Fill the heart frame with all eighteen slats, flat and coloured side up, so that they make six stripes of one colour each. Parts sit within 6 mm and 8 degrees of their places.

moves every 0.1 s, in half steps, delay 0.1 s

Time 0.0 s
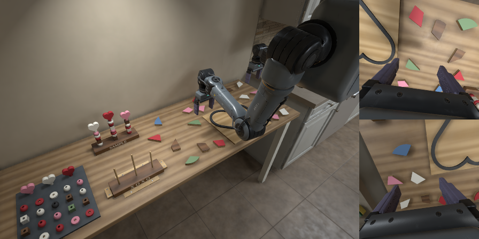C540 R625679570500600500416500445094e662629487 L532679483500600500416500445094e568637401

hold
E490499
E466497
E433494
E401491
E379489
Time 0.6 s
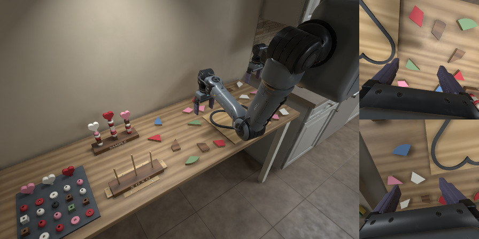C540 R625679570500600500416500445094e662629487 L532679483500600500416500445094e568637401

E371489
E380489
E403491
E438494
hold
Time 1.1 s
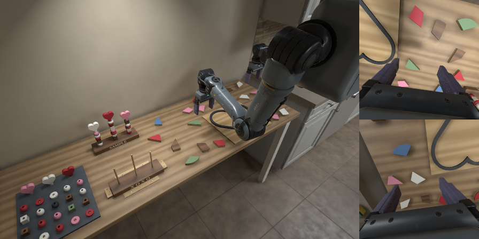C540 R625679570500600500416500445094e662629487 L532679483500600500416500445094e568637401

hold
hold
hold
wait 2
L500492500503500501500
L498480501505500503500
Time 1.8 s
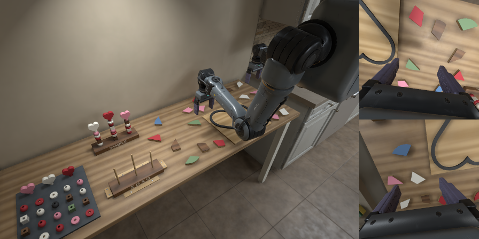C540 R625679570500600500416500445094e662629487 L532679483500600500416500445094e568637401

L495456504510500505500
L489432505517498507500e518502498
L474418504521494508500e525500505
L461412504522492510500e522498516
L445406507522490510500e513494529
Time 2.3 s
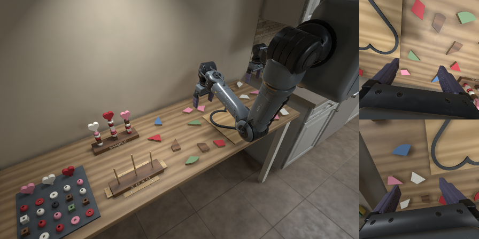C540 R625679569500600500416500445094e662629487 L529665484495599513417503444094e571637400

L437404507522488510500e508490539
L433406506523488512500e504488547
L432408504521486514500e500484552
L432406504521486514500
L430404505521488514500
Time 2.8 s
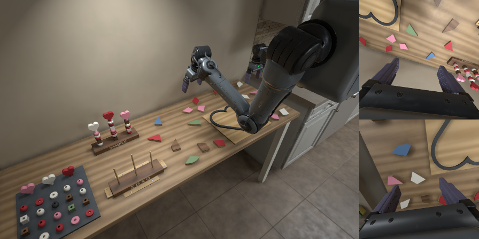C540 R625679569500600500416500445094e662629487 L512639485481593532424506436094e573634412

L430404503521488514500
L432404503521486514500
L432404503519486515500
L434406502519488515500
L442412503517490516500
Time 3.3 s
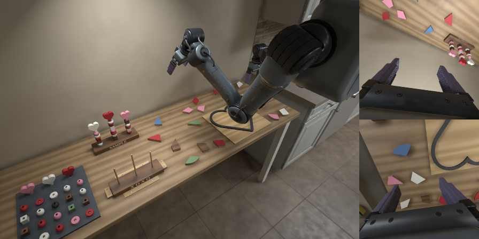C540 R625679570500600500416500445094e662629487 L493612486464581546431510428094e562629421

L455424504515490514500
L471450503511494509500
L485474500506498505500
L496490499
hold
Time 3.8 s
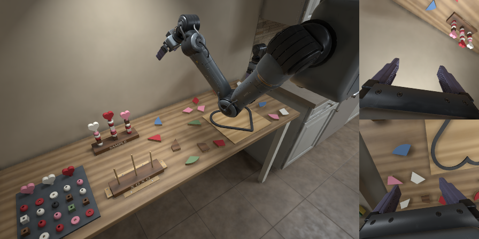C540 R625679570500600500416500445094e662629487 L482595487453571552435512425094e553625425

hold
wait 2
R497496505502500499500
R491488511508498498500
R485480519511496496500
R479474526515494495500
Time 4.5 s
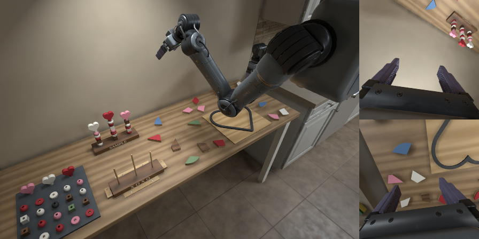C540 R624678571501600503417502445094e663629488 L482594487453571552435512425094e553625425

R472468532520492496500
R465462534524492497500
R456456533528490495500
R449452531530486495500
R441452527530484497500e516484533
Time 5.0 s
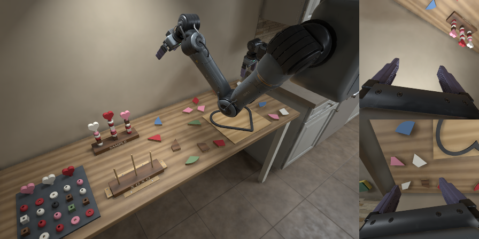C540 R615668579504597523421517441094e665627493 L482594487453571552435512425094e553625425

R434456518531482499500e519482534
R433460508531478499500e521480533
R432470498529476499500e522476537
R440480496525474499500e522470543
R445490492520470496500e519462547
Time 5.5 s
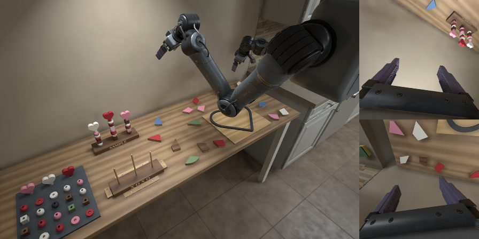C540 R597657583499586551434538435094e670621503 L482594487453571552435512425094e553625425

R446494490517462493500e514454550
R448492489514454491500e512448553
R456494487509450489500e510442553
R457494482506442486500e506434553
R450482480507432481500e500426552
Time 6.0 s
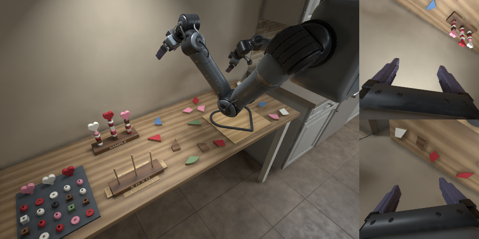C540 R583655579483578561465553423094e674608517 L482594487453571552435512425094e553625425

R451472478505426477500e495420550
R469474474502426474500e495416545
R495484476499430471500e502418539
R519490481497436470500e504420532
R538492486494442468500e506418527
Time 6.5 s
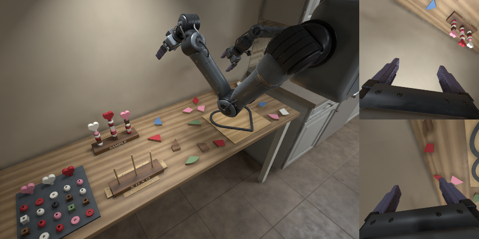C540 R574650573465582546532556424094e674586530 L482594487453571552435512425094e553625425

R558492490492450467500e511422522
R572492494490458468500e514426517
R580490496489466470500e514430512
R585488498485472471500e515436508
R588486500483476474500e516440503
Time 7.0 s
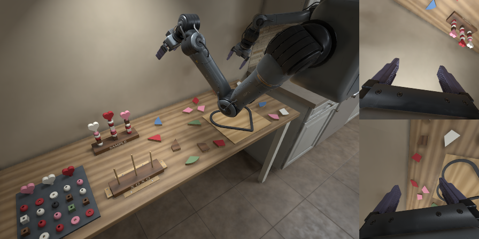C540 R591648570475594525576535446094e678565536 L482594487453571552435512425094e553625425

R584482499485482478500e518446503 Le503500501
R579480498486486481500e519450500
R573480498486490483500e516458499
R564480497487492485500e514464498
R551484497488494489500e508474498
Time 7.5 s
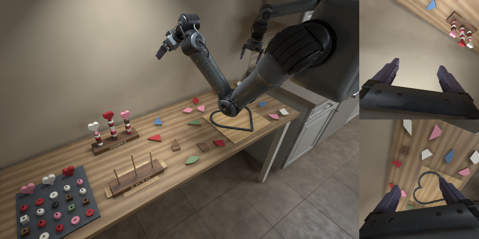C540 R614643570492599509589511456094e683551536 L482594487453571552435512425094e553625425

R542486495491496490500e508478498
R531486499494498494500e506482498
R520494498494500495500
R508498500
hold
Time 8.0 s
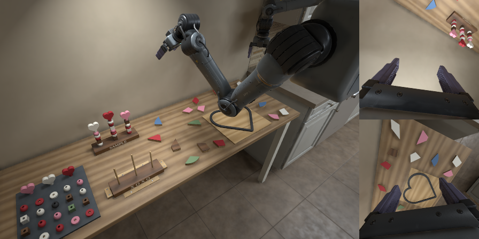C540 R625639570500600500591500459094e685545536 L482594487453571552435512425094e553625425

R500500500
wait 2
R500502500 L500502500
R500508500e500506500 L500508500e501510502
R500518500e500518500 L500518500e501520502
R500528500e500528500 L500528500e501530502
R500536500e500536500 L500536500e500538500
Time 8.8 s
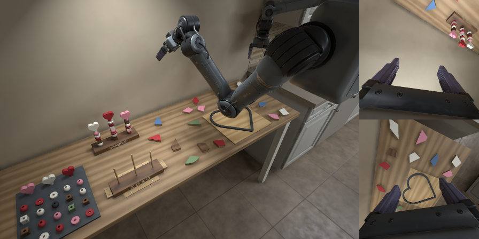C540 R625641570500600500591500459094e685547536 L482596487453571552435512425094e553627425

R500544500e500542500 L500544500e501544497
R500552500e500546500 L500550500e504546492
R500550500e498546501 L500550500e504544492
R500542500e500540500 L500544500e503542497
R498534501e502538499 L500536500e501538502
